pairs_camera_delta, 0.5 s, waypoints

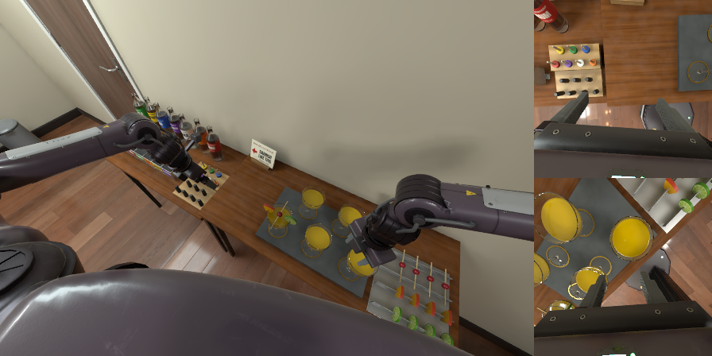R 257 211 562, 0 57 82, 29 78 -55, 55. L -236 -1 709, 19 37 91, 78 51 -37, 110. Base. Camera 819, 0 -58 -81

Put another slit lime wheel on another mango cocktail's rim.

R: position x=+87 y=+87 z=-11 rotation rx=-0.2 ry=+12.3 rz=+17.5 | L: position x=+0 y=+0 z=-1 | base forward=+0 left=+0 turn_left=+0.0
